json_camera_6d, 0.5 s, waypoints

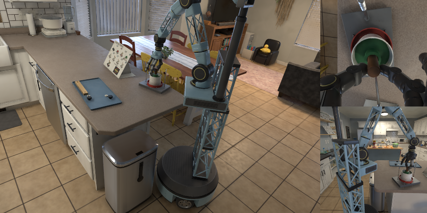R -38 -346 1957, -13 86 49, -68 28 -67, 18, tips 0 -23 175, 30 96 176, 0 19 178, -30 97 176. Base. Camera 923, 10 -85 -52
{"arm": {"position": [-0.038, -0.346, 1.957], "rotation": [0.719, 0.425, -0.550, -0.682, 0.284, -0.673], "gripper": 0.018, "thumb": [0.000, -0.023, 0.175], "index": [0.030, 0.096, 0.176], "middle": [0.000, 0.019, 0.178], "ring": [-0.030, 0.097, 0.176]}, "base": [0.000, 0.000, 0.000]}

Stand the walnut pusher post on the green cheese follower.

{"arm": {"position": [-0.038, -0.337, 1.963], "rotation": [0.719, 0.426, -0.549, -0.683, 0.283, -0.674], "gripper": 0.004, "thumb": [0.000, -0.009, 0.170], "index": [0.030, 0.096, 0.176], "middle": [0.000, -0.002, 0.169], "ring": [-0.030, 0.097, 0.176]}, "base": [0.000, 0.000, 0.000]}
